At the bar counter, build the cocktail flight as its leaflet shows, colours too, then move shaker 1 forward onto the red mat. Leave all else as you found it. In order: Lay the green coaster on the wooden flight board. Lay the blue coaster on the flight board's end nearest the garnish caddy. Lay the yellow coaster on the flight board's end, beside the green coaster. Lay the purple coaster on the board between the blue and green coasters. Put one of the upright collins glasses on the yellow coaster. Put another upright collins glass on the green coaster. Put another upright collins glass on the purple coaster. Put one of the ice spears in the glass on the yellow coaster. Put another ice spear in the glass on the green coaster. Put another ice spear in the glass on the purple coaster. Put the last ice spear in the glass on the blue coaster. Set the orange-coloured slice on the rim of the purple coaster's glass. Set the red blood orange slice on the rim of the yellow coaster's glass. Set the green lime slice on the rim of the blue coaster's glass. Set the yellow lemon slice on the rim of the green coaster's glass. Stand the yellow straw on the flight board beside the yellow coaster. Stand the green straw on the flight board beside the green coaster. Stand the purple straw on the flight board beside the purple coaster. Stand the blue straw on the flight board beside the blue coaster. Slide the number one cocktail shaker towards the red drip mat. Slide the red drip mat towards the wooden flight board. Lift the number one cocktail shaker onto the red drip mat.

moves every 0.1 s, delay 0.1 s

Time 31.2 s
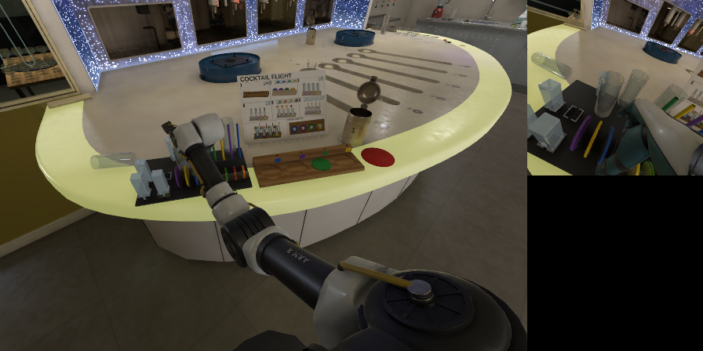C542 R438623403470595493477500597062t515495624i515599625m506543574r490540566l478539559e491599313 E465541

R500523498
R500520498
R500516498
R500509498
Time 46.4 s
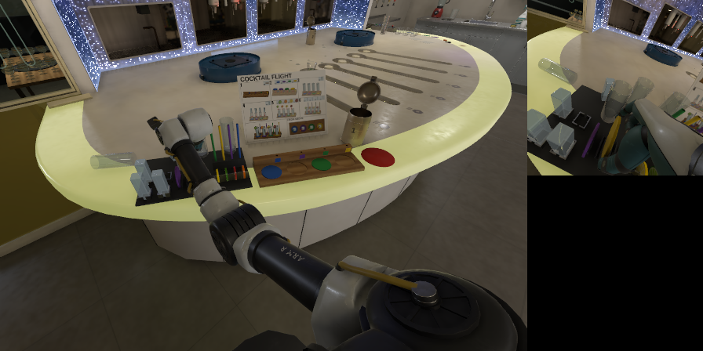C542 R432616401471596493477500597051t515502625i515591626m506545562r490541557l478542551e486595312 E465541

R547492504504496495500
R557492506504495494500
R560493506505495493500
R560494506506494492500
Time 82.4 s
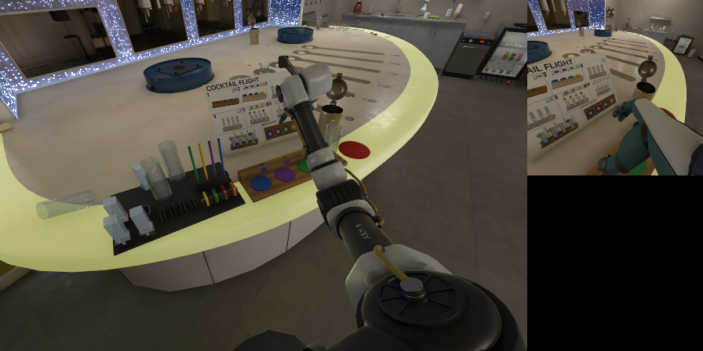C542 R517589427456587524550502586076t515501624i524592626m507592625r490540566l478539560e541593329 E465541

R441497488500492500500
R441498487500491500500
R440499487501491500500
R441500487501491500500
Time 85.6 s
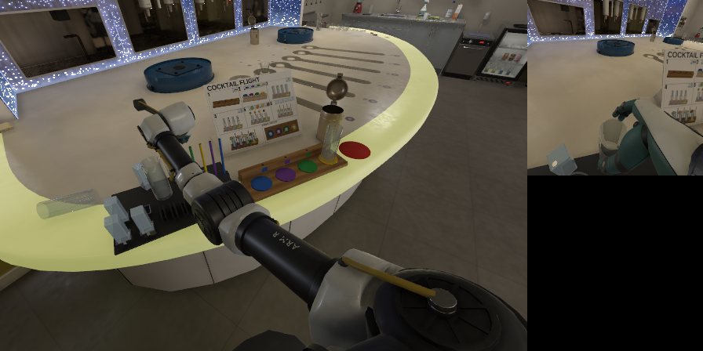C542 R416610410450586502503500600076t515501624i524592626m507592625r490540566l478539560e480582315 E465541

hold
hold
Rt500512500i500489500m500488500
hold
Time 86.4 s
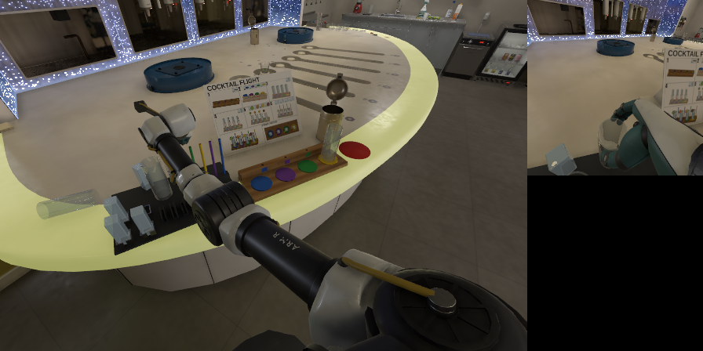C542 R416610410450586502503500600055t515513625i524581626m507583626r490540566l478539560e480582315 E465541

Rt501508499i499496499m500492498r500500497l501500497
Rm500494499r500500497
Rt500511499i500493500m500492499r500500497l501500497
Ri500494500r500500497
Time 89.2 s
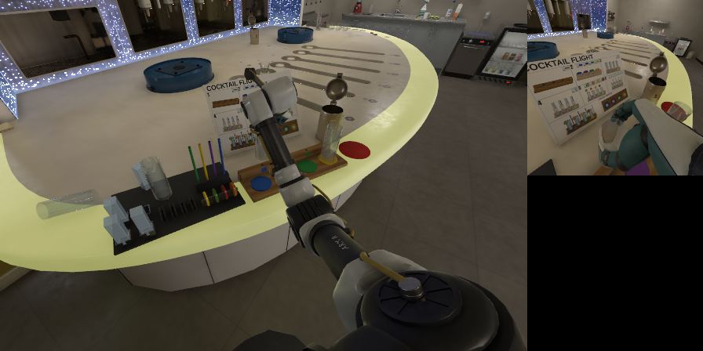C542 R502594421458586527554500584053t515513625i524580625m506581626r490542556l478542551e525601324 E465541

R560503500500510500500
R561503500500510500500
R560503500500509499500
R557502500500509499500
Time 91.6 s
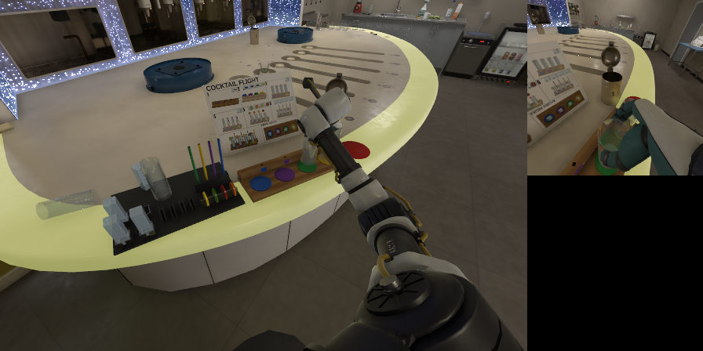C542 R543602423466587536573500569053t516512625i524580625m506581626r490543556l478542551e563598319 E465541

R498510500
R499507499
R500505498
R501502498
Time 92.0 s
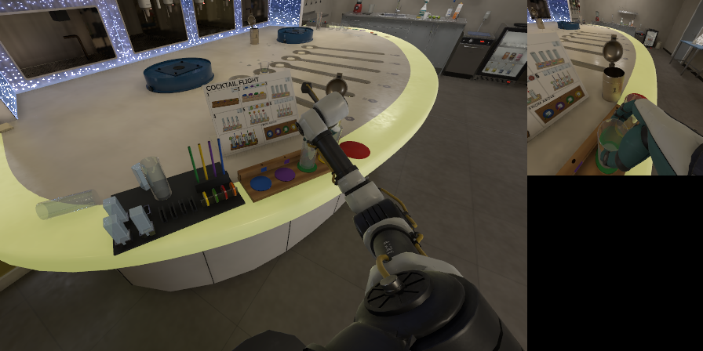C542 R543606423466588534572502569053t516512625i524580625m506581626r490543556l478542551e562599318 E465541

hold
hold
Rt500512499
hold
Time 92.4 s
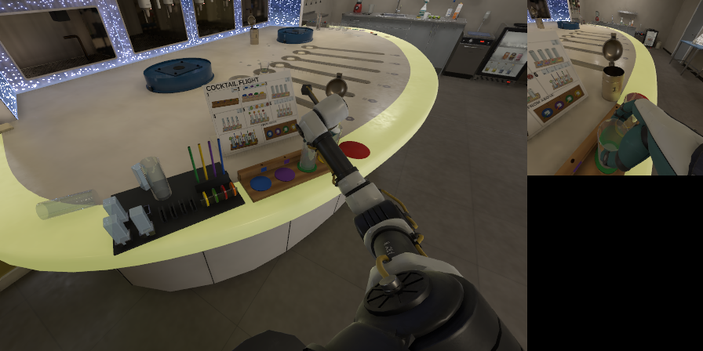C542 R543607423466588534572502569053t516512625i524580625m506581626r490543556l478542551e562600318 E465541

Rt500509499i499496500m500495499
Rt500503500i500499500m500498500
R499498498t500499500i500501500m500501500
Rt500497500i500503500m500503500
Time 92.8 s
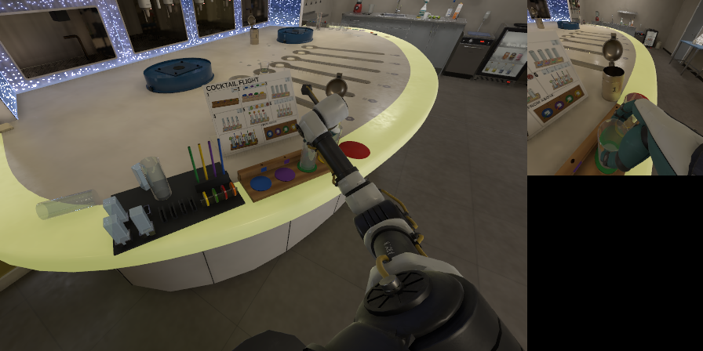C542 R543607423466588534572502569054t515512625i524580626m506581626r490543556l478542551e562599318 E465541

Rt501495500i500505500m500505500
Rt501489500i500511500m500511500r500498504l501498504
Rt500492500m500509500r500499503l500499503
R500498499r500499506l501498506
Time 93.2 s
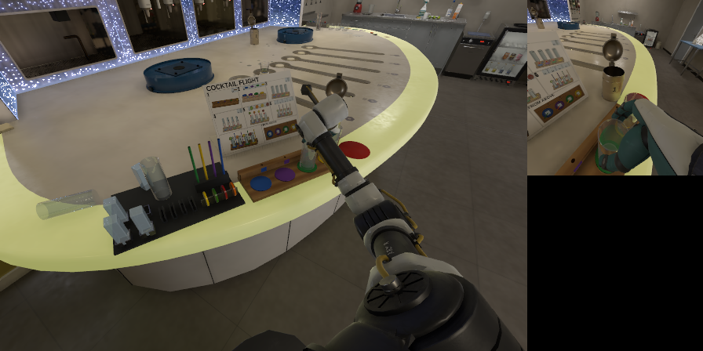C542 R543607423466588534572502569071t516503625i524589626m506590626r490541558l478541553e562600318 E465541

R500496499r500499504l500499503
R500487499r500500502l500500503
R499478498r500500502l500500502
R498475498500499499500r500500502
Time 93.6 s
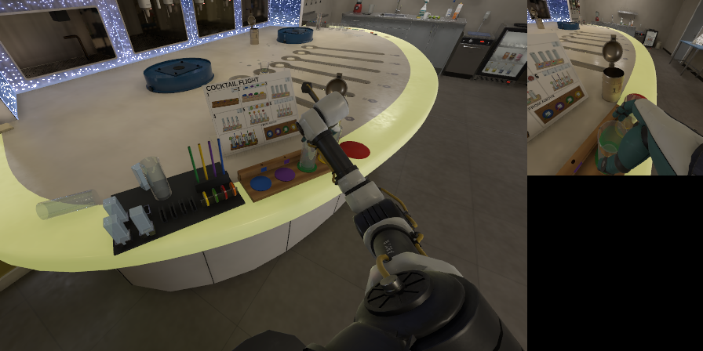C542 R543605423466588534572502569077t515501625i524592626m506593626r490541562l478540557e562599319 E465541

R495478497500498499500r500500502
R486483494500497499500r500500502l501500501
R474485491500495499500
R460487487500492499500
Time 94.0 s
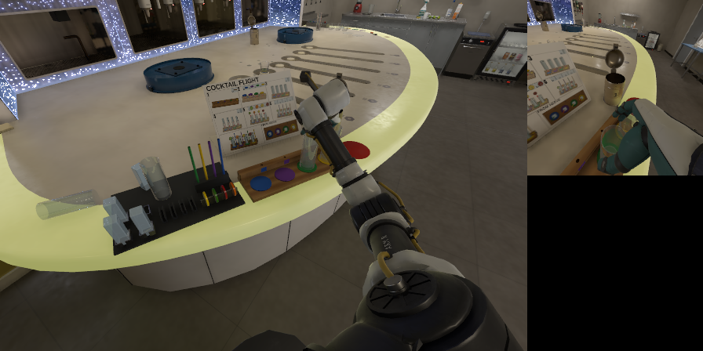C542 R540597422466588533570501571077t515501625i524592626m506593626r490541565l479539559e559597321 E465541

R450487485500490498500
R445489484500488498500
R443489484500487498500
R443491484500485497500
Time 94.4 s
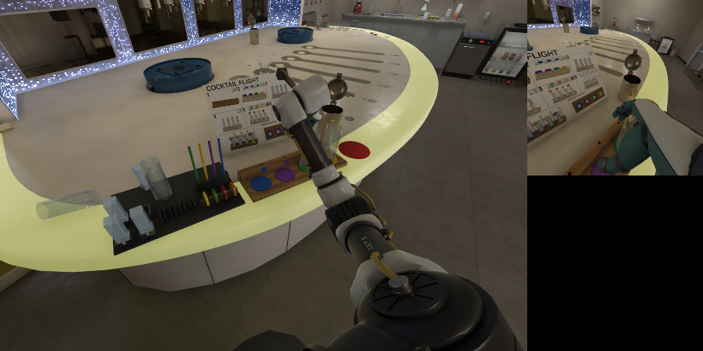C542 R521593417464589528560499580077t515501625i524592626m506593626r490541565l479539559e547601323 E465541

R443493484499484497500
R443495484499483497500
R443496484500482497500
R442498484500481496500
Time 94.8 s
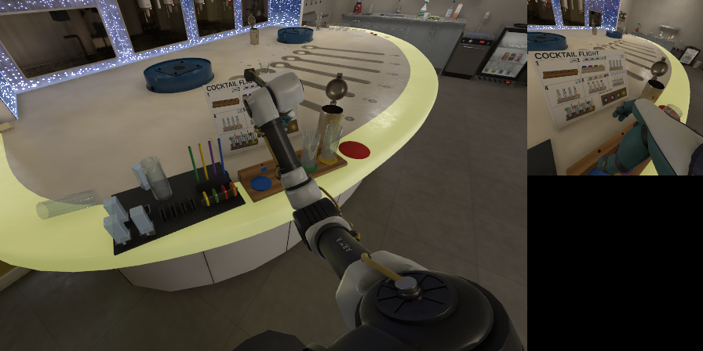C542 R498591411463591519541498591077t515501625i524592626m506593626r490541565l479539559e529603323 E465541

R442498485500481496500
R442499485500480496500
R443499485500480497500
R442500485499480497500
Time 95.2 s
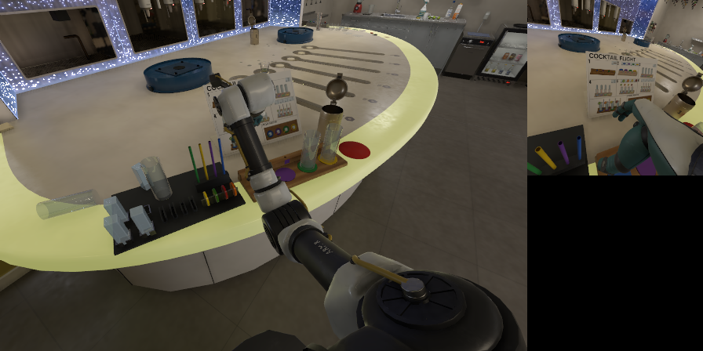C542 R476592405464593509515497599077t515501625i524592626m506593626r490541565l479539559e511602321 E465541

R442499484500481497500
R442499484500481496500
R442500484500481496500
R442499483500482497500
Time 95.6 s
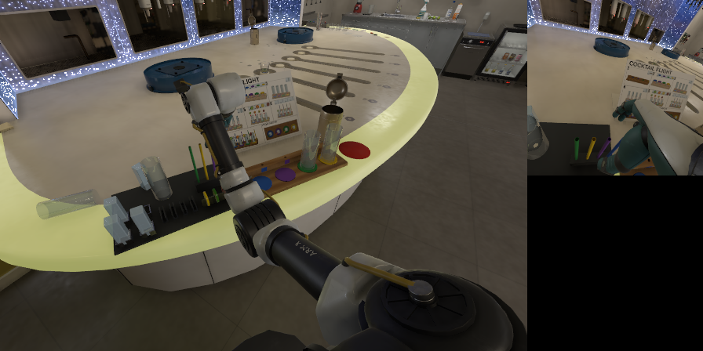C542 R453592400468595499488497599077t515501625i524592626m506593626r490541565l479539559e497598318 E465541

R443498483500483497500
R443497482500485498500
R443496482500486498500
R445495482500488498500
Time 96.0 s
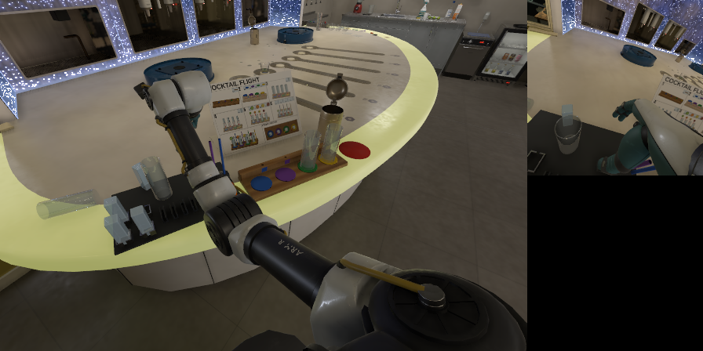C542 R431592393473596491466499594077t515501625i524592626m506593626r490541565l479539559e484590314 E465541

R449494482500490498500
R458495484500492499500
R471498488501495500500
R485503494501497500500
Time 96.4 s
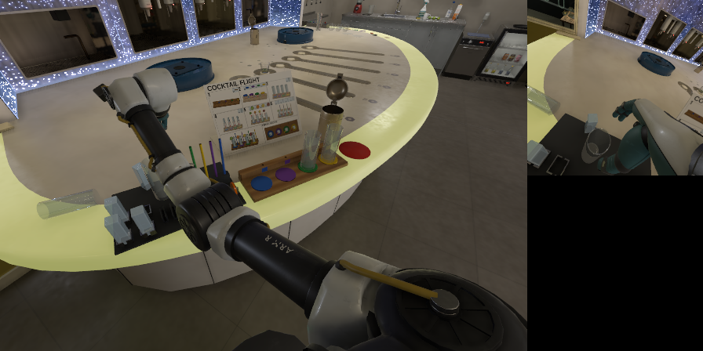C542 R413591387477597488454500589077t515501625i524592626m506593626r490541565l479539559e475580311 E465541

R494509497
R500507499
R500503498
hold
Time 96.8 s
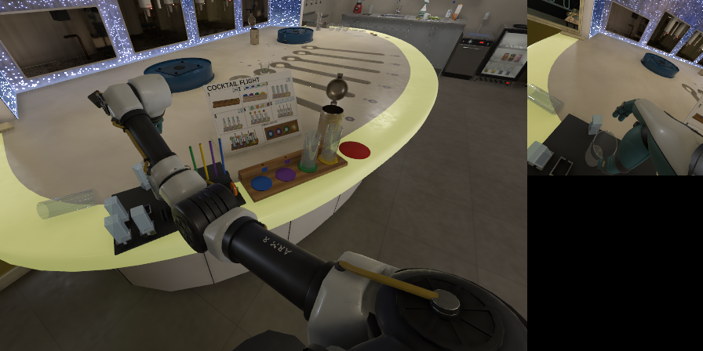C542 R410594387477597488452500588077t515501625i524592626m506593626r490541565l479539559e473579310 E465541

hold
hold
hold
hold
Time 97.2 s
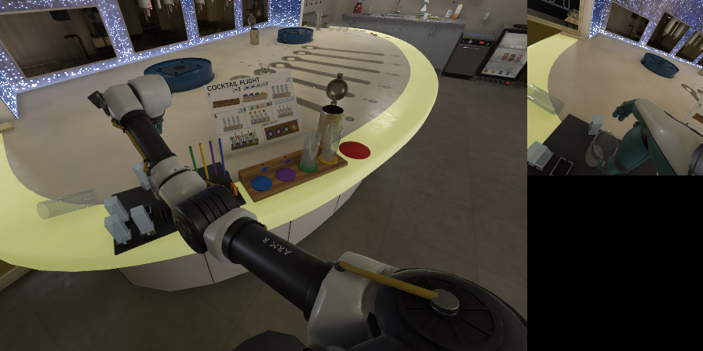C542 R410594387477597488452500588077t515501625i524592626m506593626r490541565l479539559e473579310 E465541

hold
hold
R501499499
hold
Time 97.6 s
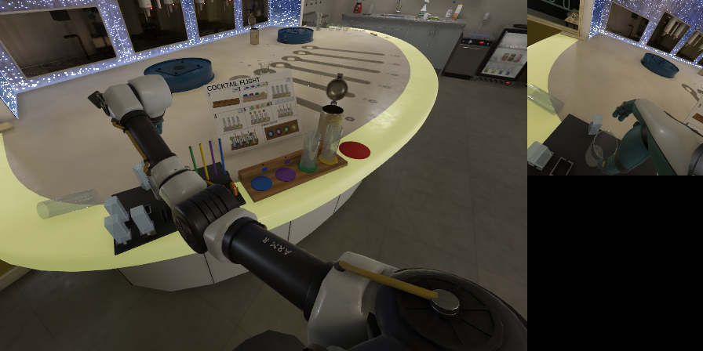C542 R410594387477597488452500588077t515501625i524592626m506593626r490541565l479539559e473579310 E465541

hold
hold
R501508497
R502518497
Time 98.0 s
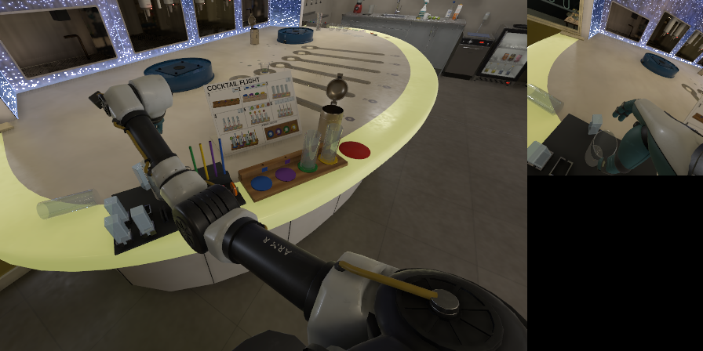C542 R410594387477597488452500588077t515501625i524592626m506593626r490541565l479539559e473580310 E465541

R502528496
R501530497500501500500
R501527498
R500521498
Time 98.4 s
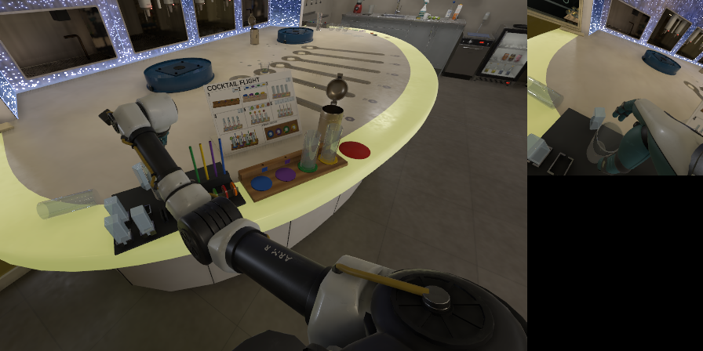C542 R411606386477597488453500588077t515501625i524592626m506593626r490541565l479539559e475586308 E465541

R500512498
R500504498
hold
hold
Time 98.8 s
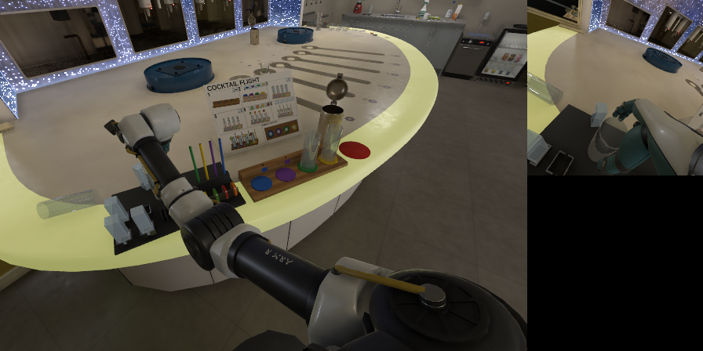C542 R411610386477597488453500588077t515501625i524592626m506593626r490541565l479539559e476589307 E465541

Rt500511500i500489500m500489500
hold
Rt500510500i500490500m500488500
Rt500509500i500502500
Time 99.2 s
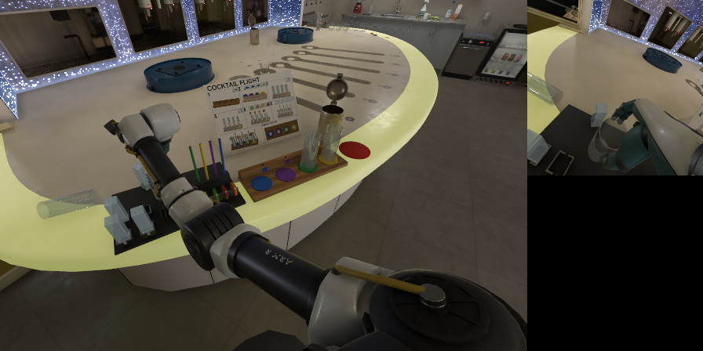C542 R411610386477597488453500588058t515510625i524583626m506583626r490541565l479539559e476589307 E465541

Rt500498500i500500499m500499500
Rt500502500i500497500m500498499
Rt500506499i500494500m500495498r500500498l500500498
Rt500511499i500494500m500494499r500500497
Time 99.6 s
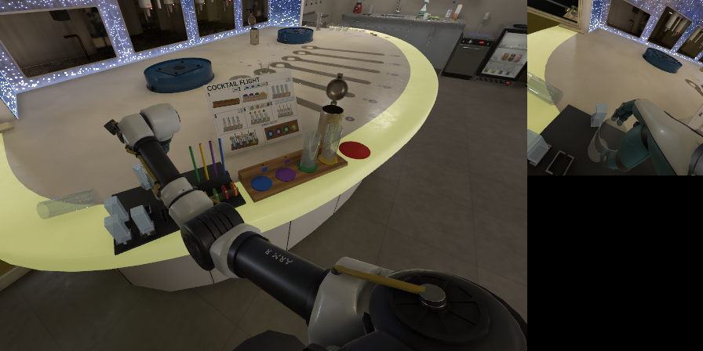C542 R411610386477597488453500588055t515511625i524581625m506581626r490541565l479539559e476589307 E465541

Rm500495499l501500497
Rt500512499i499493499m500493499r500500497
Rr500500497l501501498
Rt501512499l500500498
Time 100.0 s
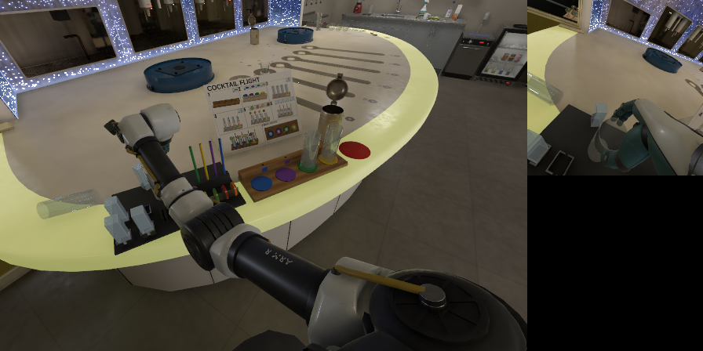C542 R411610386477597488453500588053t515512625i524580625m506580625r490541562l479539556e476589307 E465541

Rr500501497l500500498
R500497498
R500489498r500501497l500501498
R501479499
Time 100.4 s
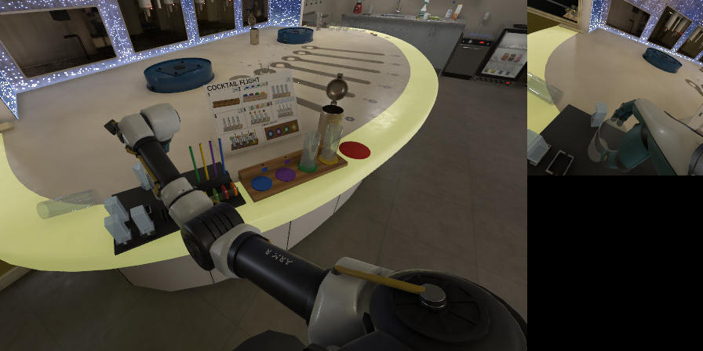C542 R411610386477597488453500588053t515512625i524580625m506580625r490541558l479540553e476589307 E465541

R506470504
R514467510r500501499l500501499
R525468519
R534470527
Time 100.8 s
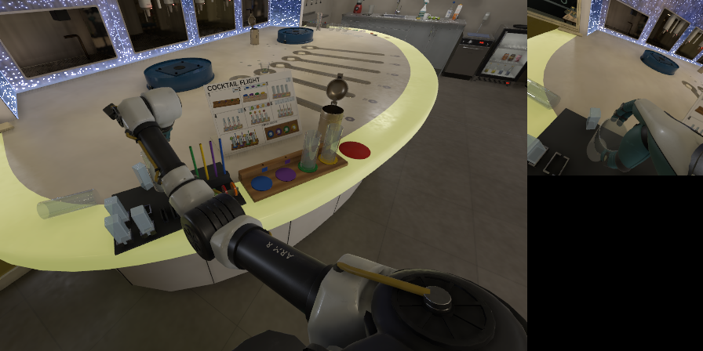C542 R415600389477597488453500588053t515512625i524580625m506580625r490542557l478541552e476585310 E465541

R541475532
R544479533
R546484531
R548487530
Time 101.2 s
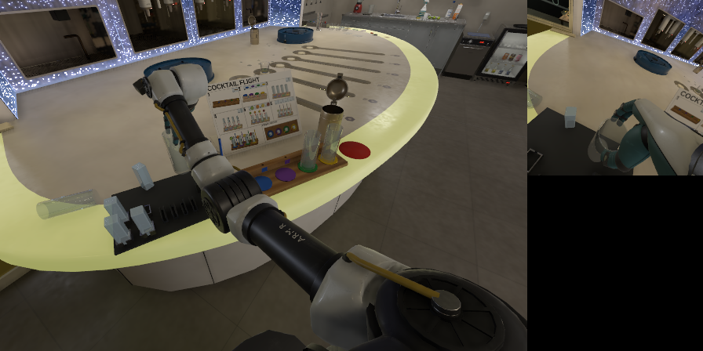C542 R430592402477597488453500588053t515512625i524580625m506580625r490542556l478542551e483579319 E465541

R550490528
R551492526
R553493523
R554495520
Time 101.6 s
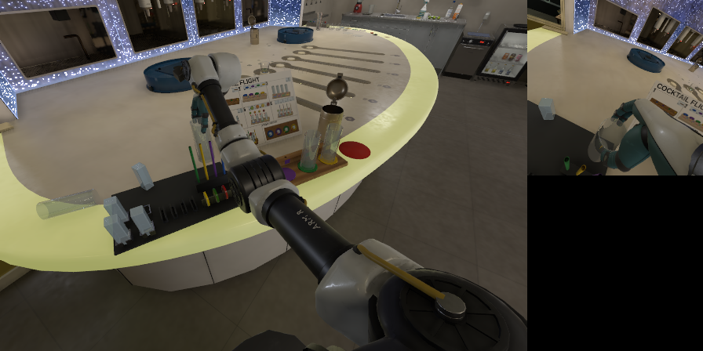C542 R450589413477597488453500588053t515512625i524580625m506580625r490542556l478542551e495576327 E465541

R555497517
R556499513
R557499509
R557501505
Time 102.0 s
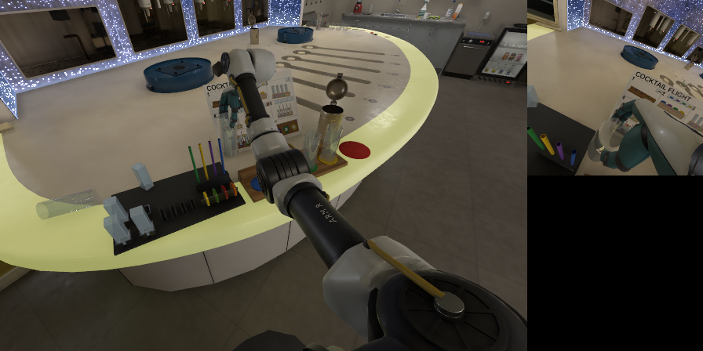C542 R472589420477597488453500588053t515512625i524580625m506580625r490542556l478542551e508576333 E465541

R558502501
R558503496
R558504491
R556506487
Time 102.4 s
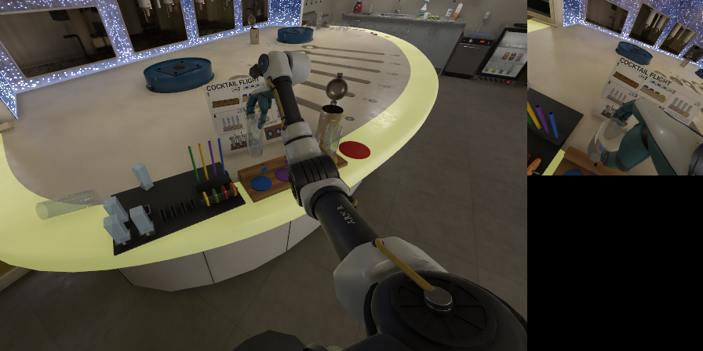C542 R495591420477597488453500588053t515512625i524580625m506580625r490542556l478542551e524580334 E465541

R554507482
R549509480
R539510480
R527511483
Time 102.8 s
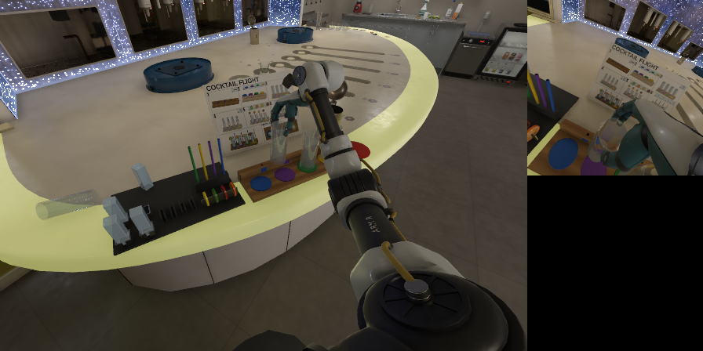C542 R515595414477597488453500588053t515512625i524580625m506580625r490542556l478542551e546587331 E465541

R513512489
R504513495
R500509498
hold
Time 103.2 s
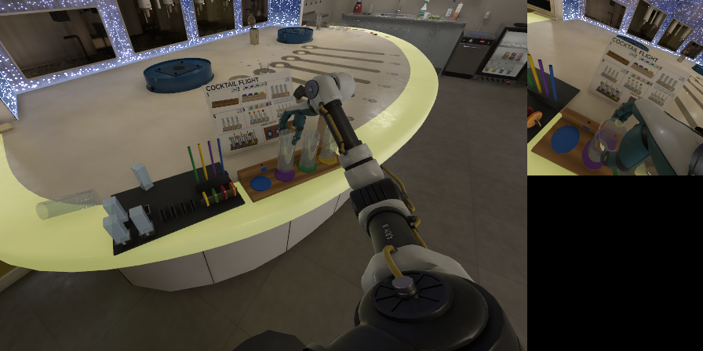C542 R520600411477597488453500588053t515512625i524580625m506580625r490542556l478542551e559590326 E465541

hold
hold
hold
hold
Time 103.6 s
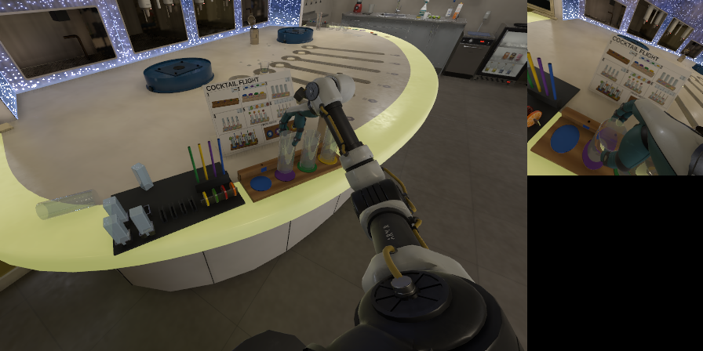C542 R520601411477597488453500588053t515512625i524580625m506580625r490542556l478542551e559590325 E465541

hold
R497504498500499498500
R496510498500499496500
R497513498
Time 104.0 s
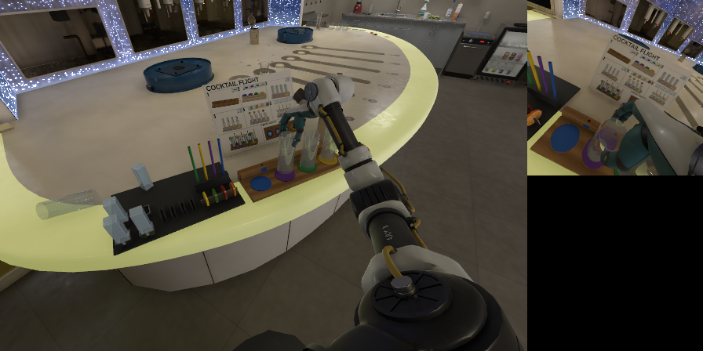C542 R520603411479597488453501588053t515512625i524580625m506580625r490542556l478542551e559590325 E465541

R499510498
R500506498
R500502498
hold
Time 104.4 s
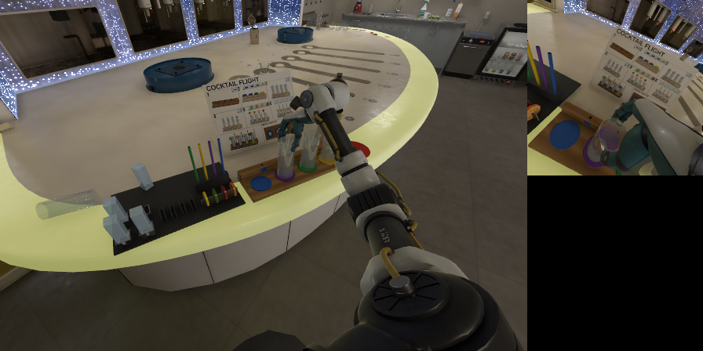C542 R519607411481597488452502588053t515512625i524580625m506580625r490542556l478542551e558593324 E465541

hold
hold
hold
R500499499t501509499i500495499m500496499
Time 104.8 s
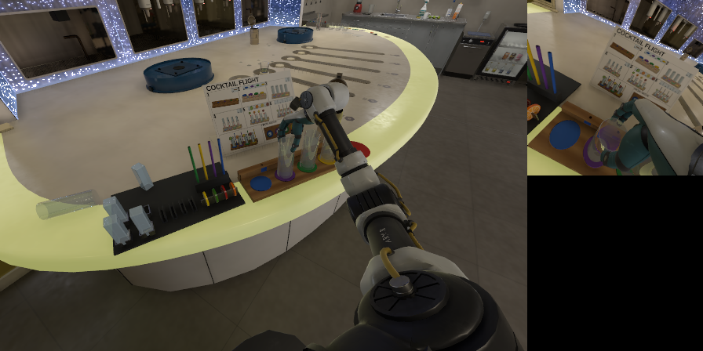C542 R519607411481597488452502588053t515512625i524580625m506580625r490542556l478542551e558593324 E465541

Rt500503500i500498500m500498500
Rt500499500i500501500m500501500
Rt500497500i500504500m500503500
Rt500495500i500505500m500505500
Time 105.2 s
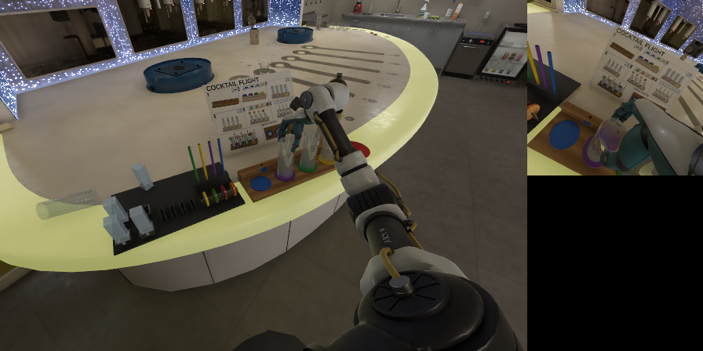C542 R519607411481597488452502588056t515510625i524581625m506581626r490542556l478542551e557593325 E465541

Rt500489500i500511500m500513500r500499502l500499501
Rt500493500m500510500r500498506l501498505
Rr500500505
R500496498r500499503l500499503
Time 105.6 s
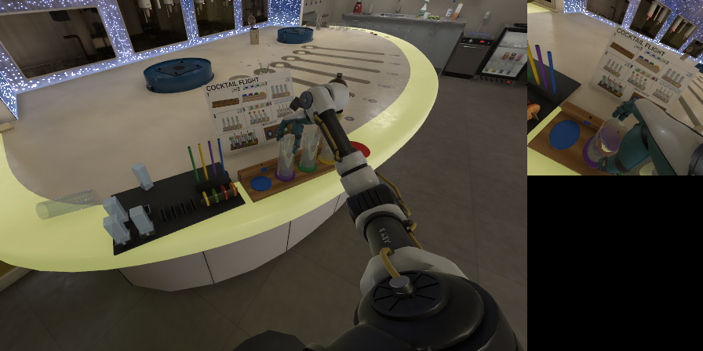C542 R519608411481597488452502588076t515501625i524592625m506592626r490541560l479540555e557593324 E465541

R500488498r500500502l500500502
R499478498r500500502
R498473498r500500502l500500502
R496474497500500499500r500500502
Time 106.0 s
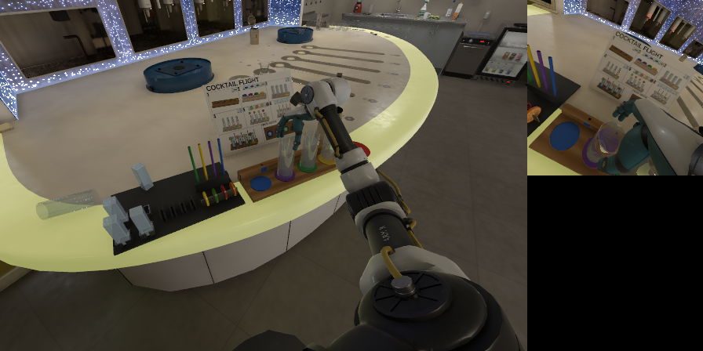C542 R519603411481597488452502588076t515501625i524592625m506593626r490541563l478539557e557592325 E465541

R489475495500501498500l500500502
R480475492501502497500r500500502l501500501
R470474489502503496500r500499501
R466473487502504496500
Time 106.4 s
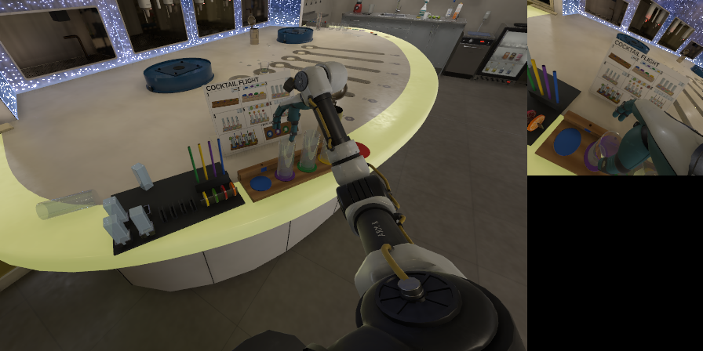C542 R514594409483598489454502589076t515501625i524592625m506593626r490541566l479539559e551590328 E465541

R469477488502504496500
R477484489
R488491493500501498500
hold
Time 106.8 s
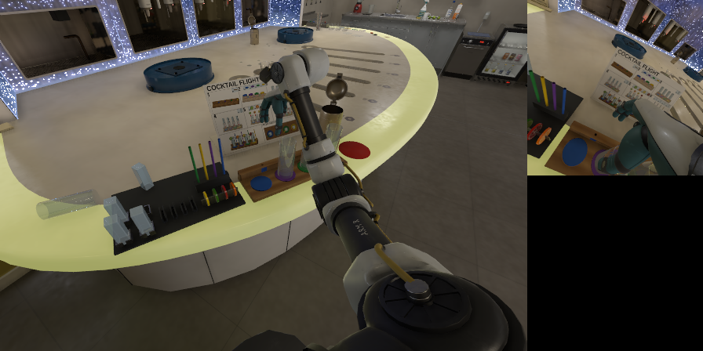C542 R504586406487599492458502591076t515501625i524592625m506593626r490540566l479539559e539591330 E465541

hold
hold
R499498498
hold
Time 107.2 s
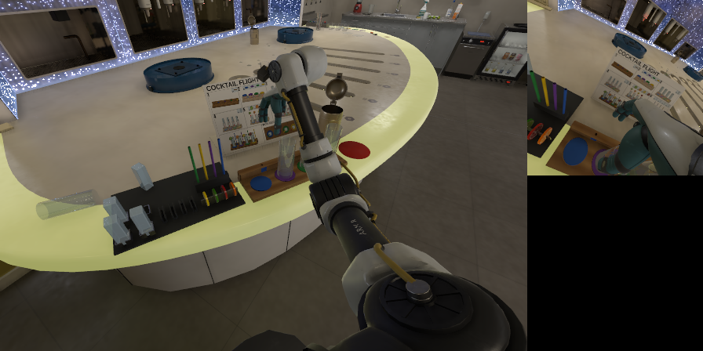C542 R503586405488599491458503591076t515501625i524592625m506593626r490540566l479539559e537591331 E465541

hold
R498498498
hold
hold
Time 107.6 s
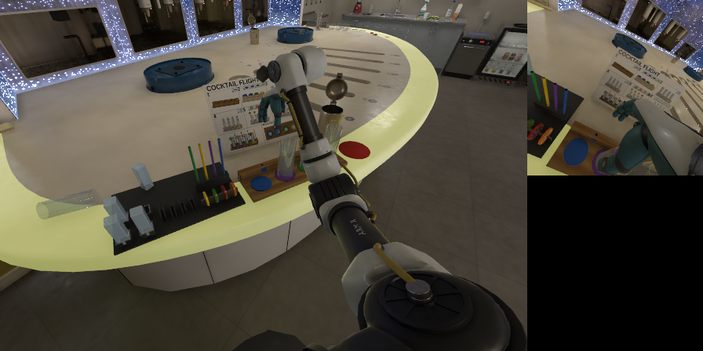C542 R503586405488599491458503591076t515501625i524592625m506593626r490540566l479539559e536591331 E465541

hold
B501502501
B505508503
B511516507
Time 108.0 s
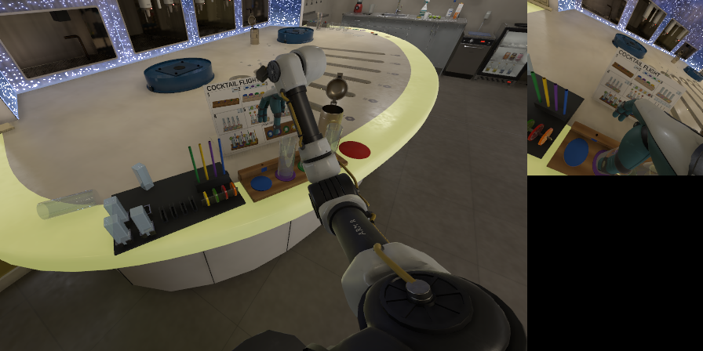C542 R503586405487599491458503591076t515501625i524592625m506593626r490540566l479539559e536591331 E465541

B518525510
B523533514
B527540517
B531546519
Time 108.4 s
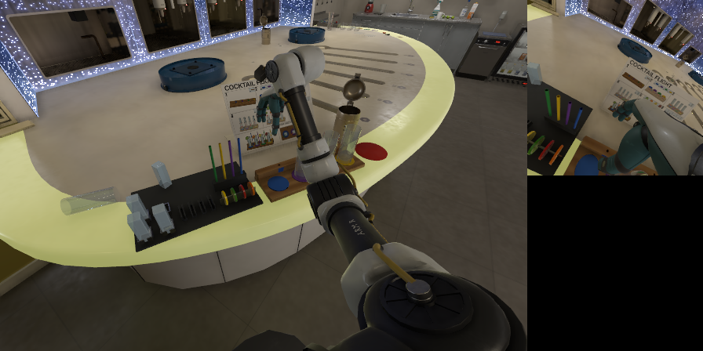C542 R502586405487599491458503591076t515501625i524592625m506593626r490540566l479539559e537591330 E464541

B534551521
B536554523
B538556524
B538557524
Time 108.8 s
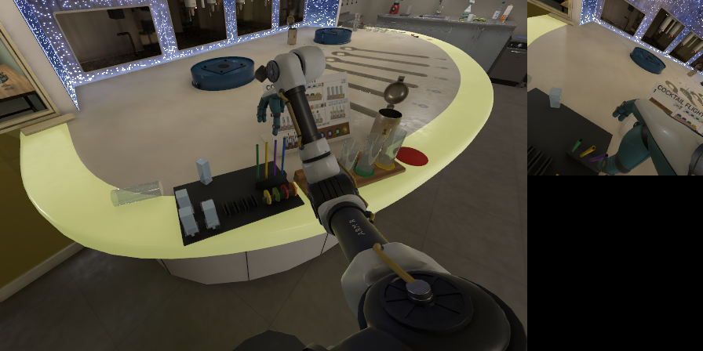C542 R502586405487599491458503591076t515501625i524592625m506593626r490540566l479539559e540591330 E465541

B537556523
B537554522
B534550521
B530545519
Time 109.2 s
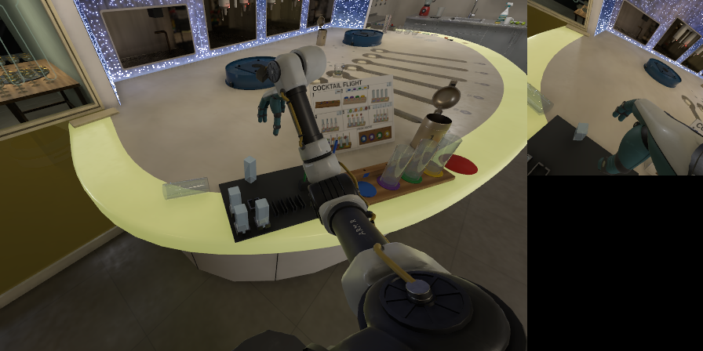C542 R503586405488599491458503591076t515501625i524592625m506593626r490540566l479539559e541591330 E465541

B527540517
B522532514
B516524510
B511516507
